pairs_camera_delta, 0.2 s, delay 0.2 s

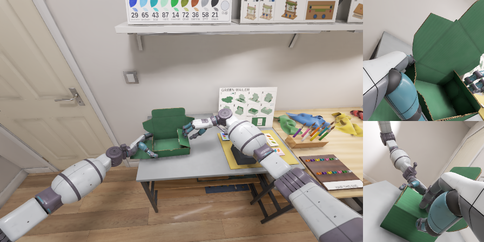R 46 96 833, -56 65 51, -82 -35 -46, 26, tips 21 35 153, 30 81 154, 6 81 155. L -153 151 844, 94 22 26, 6 64 -76, 119, tips 20 25 145, 29 -145 143, 6 -140 150. Base. Camera 1525, 0 -74 -67

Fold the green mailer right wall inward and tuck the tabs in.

R: position x=-8 y=+5 z=+5 rotation rx=-1.2 ry=-3.9 rz=+4.3 grip=+13 thumb thumb_x=+0 thumb_y=-7 thumb_z=+0 index index_x=+0 index_y=+11 index_z=+1 middle middle_x=+0 middle_y=+7 middle_z=+0 | L: position x=+1 y=+1 z=+1 rotation rx=+0.1 ry=-0.1 rz=+0.0 thumb thumb_x=+0 thumb_y=-10 thumb_z=+4 index index_x=+1 index_y=+4 index_z=+2 middle middle_x=+1 middle_y=+6 middle_z=+1 | base forward=+0 left=+0 turn_left=+0.0
